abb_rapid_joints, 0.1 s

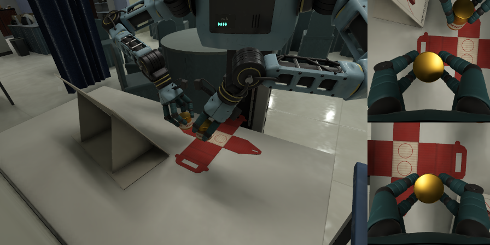R joints 43 72 -78 136 68 -51 65, 303 -126 884, 3 49 -87, 100 -6 0, 30, tips 19 -23 130, 19 23 130, -19 23 130, -19 -23 130. L joints 50 36 -68 115 71 -72 65, 384 -11 929, -4 -48 -88, -100 7 0, 31, tips 19 23 130, 19 -24 130, -19 -25 131, -19 25 131. Torso joints 750. Base. Camera 813 183 1277, -70 -43 -56, -48 88 -7
T_ROB_R: MoveAbsJ [43.0,72.0,-78.4,136.1,67.8,-50.7,64.5], vmax, fine, tool0;
T_ROB_R: g_MoveTo 30.3;
T_ROB_R: Set_thumb [18.6,-23.1,129.7];
T_ROB_R: Set_index [18.6,23.3,130.3];
T_ROB_R: Set_middle [-18.6,23.3,130.2];
T_ROB_R: Set_ring [-18.6,-23.2,130.3];
T_ROB_L: MoveAbsJ [49.6,36.1,-68.3,114.8,70.9,-72.2,64.9], vmax, fine, tool0;
T_ROB_L: g_MoveTo 30.9;
T_ROB_L: Set_thumb [18.7,23.2,130.1];
T_ROB_L: Set_index [18.6,-23.8,130.5];
T_ROB_L: Set_middle [-18.6,-24.8,130.8];
T_ROB_L: Set_ring [-18.6,24.6,130.8];
Set_torso [750.2];
Set_base [0.0,0.0,0.0];

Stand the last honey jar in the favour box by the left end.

T_ROB_R: MoveAbsJ [42.9,71.9,-78.5,136.7,67.0,-50.9,65.5], vmax, fine, tool0;
T_ROB_R: g_MoveTo 15.6;
T_ROB_R: Set_thumb [18.0,-14.3,127.4];
T_ROB_R: Set_index [18.6,8.1,125.8];
T_ROB_R: Set_middle [-18.6,7.3,125.2];
T_ROB_R: Set_ring [-18.6,-6.9,125.3];
T_ROB_L: MoveAbsJ [49.4,36.8,-68.2,115.7,70.9,-72.1,65.0], vmax, fine, tool0;
T_ROB_L: g_MoveTo 16.4;
T_ROB_L: Set_thumb [18.4,11.9,126.6];
T_ROB_L: Set_index [18.6,-7.1,124.8];
T_ROB_L: Set_middle [-18.6,-5.7,124.2];
T_ROB_L: Set_ring [-18.6,5.7,124.0];
Set_base [-30.6,27.2,-1.4];
